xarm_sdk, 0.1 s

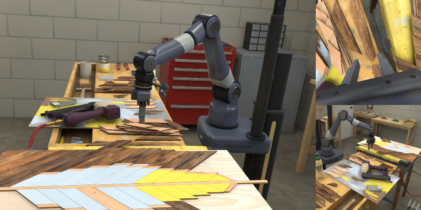R 475 300 997, 0 -1 -100, -2 100 -1, 45. Base. Camera 530 1528 1481, -9 -94 -33, -100 7 7
arm.set_servo_cartesian([474.9, 300.1, 997.4, -179.5, 0.0, -179.0])
arm.set_gripper_position(350)
base.move(0.0, 0.0, 0.0)

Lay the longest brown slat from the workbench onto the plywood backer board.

arm.set_servo_cartesian([474.2, 300.5, 977.5, -179.5, -0.1, -179.0])
